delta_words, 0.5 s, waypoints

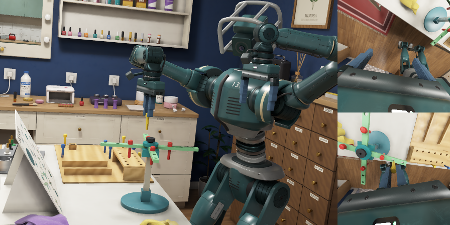R -46 296 1617, 0 100 0, -62 0 79, 15. L 284 185 1352, 0 100 0, -54 0 84, 110. Base. Camera 603, 2 17 98, 100 -10 0

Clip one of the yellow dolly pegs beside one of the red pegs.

R right 4 down 15 near 4 tipaway 0 close 15 L right 0
